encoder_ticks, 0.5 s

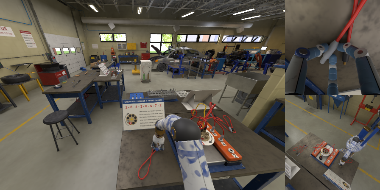R joints -19 43 1 94 0 42 -39, 535 179 17, 1 2 -100, 52 85 2, 21, tips 0 -19 148, 16 10 148, -16 10 148. Torso joints 558. Base. Camera 28 174 752, 86 22 -46, 25 -97 0
1828,2537,2061,3119,2050,2525,1610,21,0,-19,148,16,10,148,-16,10,148,558,0,0,2048

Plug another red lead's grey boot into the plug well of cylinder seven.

1828,2541,2061,3118,2050,2520,1610,7,0,6,132,-13,-8,125,13,-7,126,558,0,0,2048
